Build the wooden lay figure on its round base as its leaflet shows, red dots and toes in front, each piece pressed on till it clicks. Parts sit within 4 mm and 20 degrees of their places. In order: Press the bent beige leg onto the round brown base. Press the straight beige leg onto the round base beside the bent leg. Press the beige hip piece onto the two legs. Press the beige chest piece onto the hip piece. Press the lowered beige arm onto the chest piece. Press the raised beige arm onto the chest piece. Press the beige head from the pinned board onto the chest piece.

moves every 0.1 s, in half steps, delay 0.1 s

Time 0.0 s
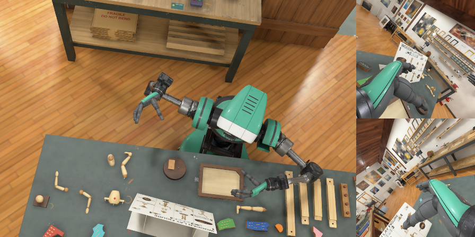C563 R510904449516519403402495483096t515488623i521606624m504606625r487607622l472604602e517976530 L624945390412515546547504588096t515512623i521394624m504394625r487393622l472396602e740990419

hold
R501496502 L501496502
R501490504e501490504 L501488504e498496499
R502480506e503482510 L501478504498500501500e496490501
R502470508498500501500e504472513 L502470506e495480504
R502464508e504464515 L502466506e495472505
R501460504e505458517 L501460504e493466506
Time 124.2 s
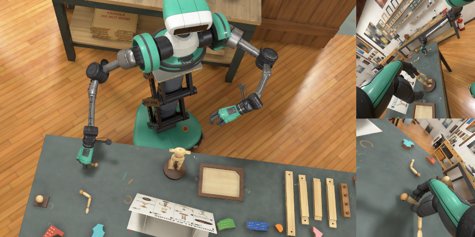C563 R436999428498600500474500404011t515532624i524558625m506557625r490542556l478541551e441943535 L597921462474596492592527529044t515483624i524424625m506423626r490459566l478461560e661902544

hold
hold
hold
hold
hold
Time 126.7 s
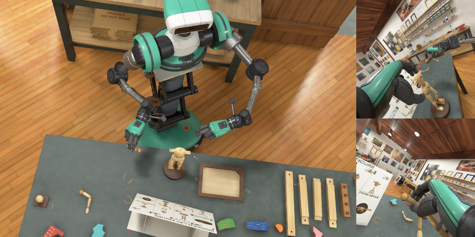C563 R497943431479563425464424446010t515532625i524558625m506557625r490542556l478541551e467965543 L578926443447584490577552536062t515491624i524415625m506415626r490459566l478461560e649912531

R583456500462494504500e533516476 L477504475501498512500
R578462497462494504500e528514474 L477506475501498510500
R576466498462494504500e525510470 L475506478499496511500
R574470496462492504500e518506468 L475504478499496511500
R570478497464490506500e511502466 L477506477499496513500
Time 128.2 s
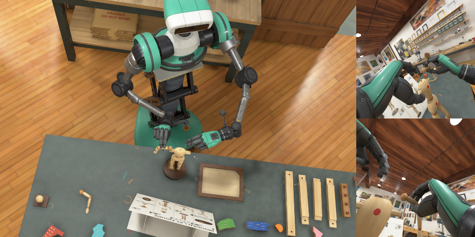C563 R530932428490506401477403496010t515532625i523558625m506557625r490543556l478541551e473966528 L566928432432573489564566539062t515492624i524415625m506415626r490459566l478461560e636919524

R508512506
R508516506
R506516507501500502500 L500500500
R503510503
hold
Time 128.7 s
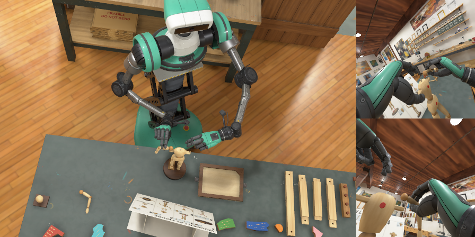C563 R531936429491506401478403496010t515532625i523558625m506557625r490543556l478541551e473966529 L566928432432573489564566539062t515492624i524415625m506415626r490459566l478461560e636919524

hold
R500500500
hold
R502502501
R502502501498502501500
R502504501
hold
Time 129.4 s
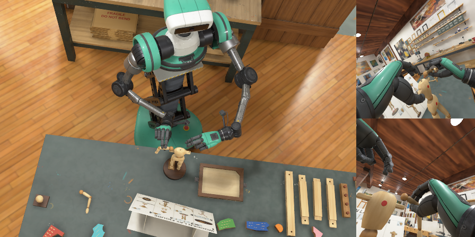C563 R532936429490506401478402497010t515532625i523558625m506557625r490543556l478541551e473967529 L565928432432573489564566539062t515492624i524415625m506415626r490459566l478461560e636919524

R500504500
R500504500
R500504500
R500504500
R500504500
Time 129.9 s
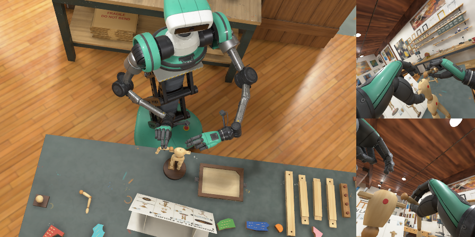C563 R532937429490505401478402497010t515532625i523558626m506557625r490543556l478541551e473967529 L565928432432573489564566539062t515492624i524415625m506415626r490459566l478461560e636919524

hold
hold
hold
R500498500
R500496500
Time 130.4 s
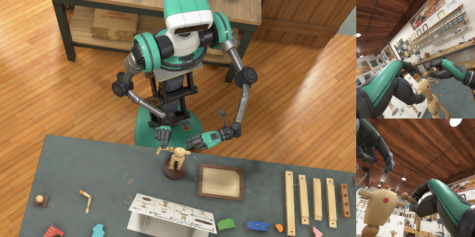C563 R532938429490506401478402497010t516533625i523559626m506557625r490543556l478541551e473967529 L565928432432573489564566539062t515492624i524415625m506415626r490459566l478461560e636919524

R500494500500500506500
R498494499500500515500
R498496499500498515500
hold
R500502500
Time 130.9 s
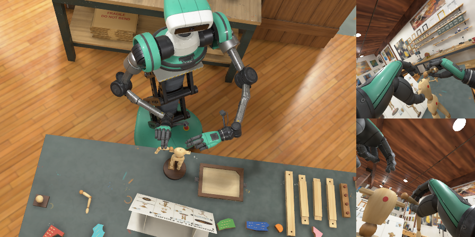C563 R531937429490505401486401496010t516533625i523559626m506557625r490543556l478541551e471965528 L565928432432573489564566539062t515492624i524415625m506415626r490459566l478461560e636919524

R500504500t499513496i499492497
R500504500
R500506500
hold
hold
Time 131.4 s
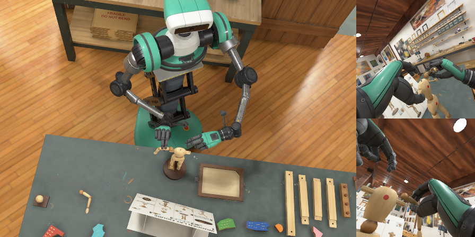C563 R531938429491505401486401497010t515532625i523558625m506557625r490543556l478541551e471965528 L565928432432573489564566539062t515492624i524415625m506415626r490459566l478461560e636919524

hold
R500500500500502500500 L484498500497494497500
L466500499493488491500
R500502500499502498500 L451502497492482486500
R498502501499502496500 L445506497491478484500
